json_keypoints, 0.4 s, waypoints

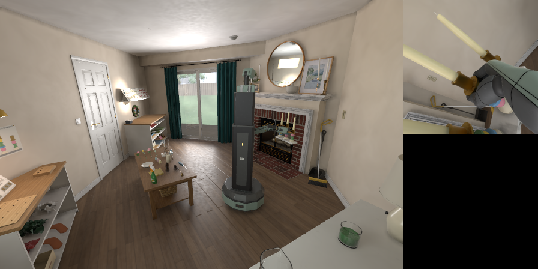R 249 -516 262, 88 -47 -9, -48 -85 -22, 0, tips 18 52 146, 29 68 149, 8 66 147, -14 52 67. Base. Camera -2109 -221 853, 90 34 -29, 34 -94 -4
{"arm": {"points": [143.7, -459.2, 273.2, 253.7, -507.3, 264.6, 244.2, -524.2, 260.1], "thumb": [17.8, 52.3, 145.8], "index": [29.3, 67.9, 148.5], "middle": [7.7, 65.8, 147.4], "ring": [-14.0, 52.2, 67.3]}, "base": [0.0, 0.0, 0.000]}

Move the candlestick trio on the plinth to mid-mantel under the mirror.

{"arm": {"points": [142.9, -457.9, 278.7, 252.9, -505.8, 268.4, 243.3, -522.8, 264.0], "thumb": [21.2, 65.2, 140.9], "index": [28.7, 60.6, 145.6], "middle": [7.1, 60.3, 144.9], "ring": [-14.2, 51.8, 66.8]}, "base": [14.4, 0.1, 0.012]}
